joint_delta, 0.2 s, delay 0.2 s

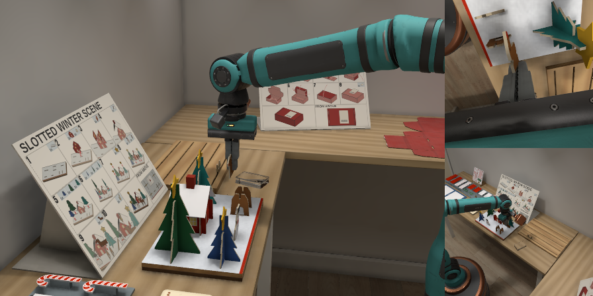R joints 9 -8 112 0 75 67, 564 -78 117, 0 -1 -100, 97 25 0, 2. Base. Camera 104 933 548, 41 -85 -33, -90 -43 0

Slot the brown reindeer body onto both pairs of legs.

R455457551503496544499 B500500500
